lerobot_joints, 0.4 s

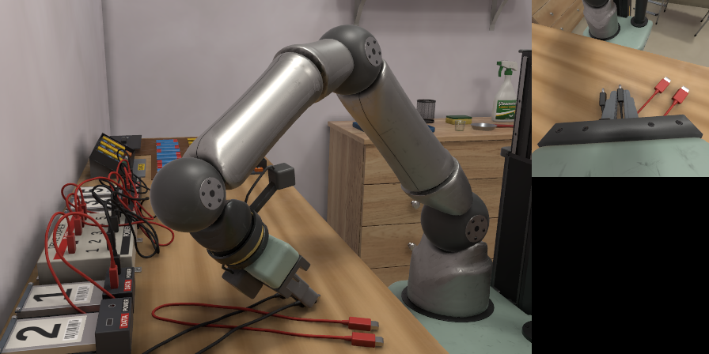R joints -14 37 29 84 -4 107 19, 382 248 18, -63 -32 -71, -45 89 0, 11. Torso joints 305. Camera 538 867 335, -17 -95 -25, -99 17 0
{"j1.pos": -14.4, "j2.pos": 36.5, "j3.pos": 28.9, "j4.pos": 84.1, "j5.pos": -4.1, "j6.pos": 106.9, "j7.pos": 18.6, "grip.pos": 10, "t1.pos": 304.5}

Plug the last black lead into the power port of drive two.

{"j1.pos": -13.1, "j2.pos": 31.9, "j3.pos": 29.0, "j4.pos": 84.3, "j5.pos": -3.7, "j6.pos": 104.2, "j7.pos": 18.5, "grip.pos": 0, "t1.pos": 304.5}
